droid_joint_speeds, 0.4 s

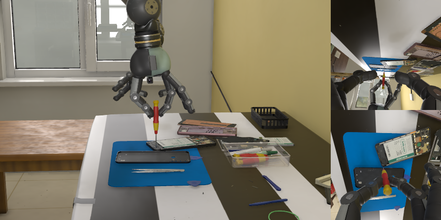R joints 103 -10 -127 114 -53 -8 -157, 349 37 801, 11 -1 -99, 99 11 11, 5, tips 0 -13 144, 23 78 145, 0 10 146, -23 78 145. L joints 74 82 -115 112 -32 24 -63, 348 270 788, 0 -71 -71, 100 0 0, 29, tips 0 24 129, 23 -102 129, 0 -23 131, -23 -103 129. Torso joints 721. Base. Camera 321 -1054 1051, 4 97 -22, 100 -4 0

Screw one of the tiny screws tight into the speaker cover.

[-0.38, 0.08, 0.28, -0.24, -0.54, 0.02, 1.66, 1.00, 0.000, 0.000, 0.000, 0.000, 0.000, 0.000, 0.000, 0.000, 0.000, 0.000, 0.000, 0.000, -0.04, -0.05, -0.02, -0.05, 0.06, 0.00, -0.01, 0.77, 0.000, 0.000, 0.000, 0.000, 0.000, 0.000, 0.000, 0.000, 0.000, 0.000, 0.000, 0.000, 0.022, 0.000, 0.000, 0.000]
